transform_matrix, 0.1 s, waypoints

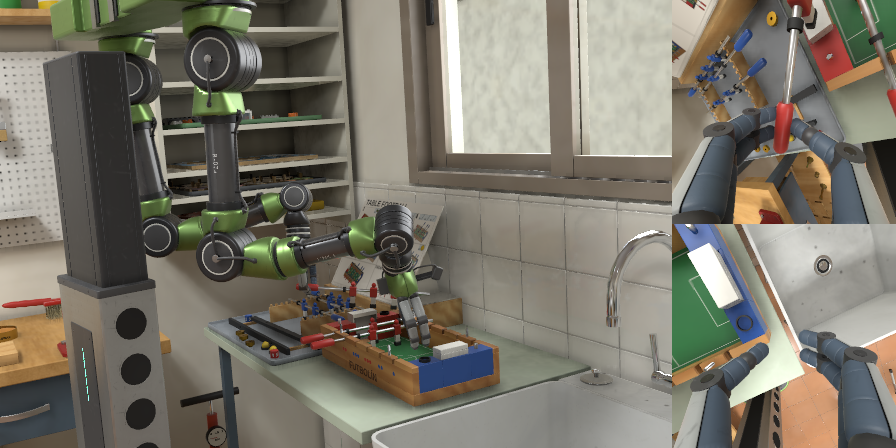R 329 -454 157, 12 -16 -98, -49 -87 8, 33, tips 0 -26 145, 12 24 146, -12 25 146. L 405 19 183, 35 32 -88, -63 -62 -48, 12, tips 0 14 144, 12 -15 146, -12 -15 146. Base. Camera -653 -1521 589, 60 79 -13, 79 -61 -7
right matrix: 0.862 -0.491 0.125 0.329 -0.470 -0.867 -0.165 -0.454 0.189 0.083 -0.978 0.157; gripper: 0.033; thumb: 0.000 -0.026 0.145; index: 0.012 0.024 0.146; middle: -0.012 0.025 0.146
left matrix: 0.695 -0.626 0.354 0.405 -0.719 -0.616 0.322 0.019 0.016 -0.478 -0.878 0.183; gripper: 0.012; thumb: 0.000 0.014 0.144; index: 0.012 -0.015 0.146; middle: -0.012 -0.015 0.146
base: 0.000 0.000 0.000

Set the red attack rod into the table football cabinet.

right matrix: 0.862 -0.491 0.125 0.328 -0.470 -0.867 -0.164 -0.454 0.189 0.083 -0.978 0.157; gripper: 0.032; thumb: 0.000 -0.025 0.146; middle: -0.012 0.023 0.146
left matrix: 0.852 -0.463 0.244 0.366 -0.523 -0.776 0.352 -0.092 0.027 -0.428 -0.904 0.182; gripper: 0.000; thumb: 0.000 -0.006 0.135; index: 0.012 0.004 0.138; middle: -0.012 0.004 0.138
base: 0.000 0.001 0.000
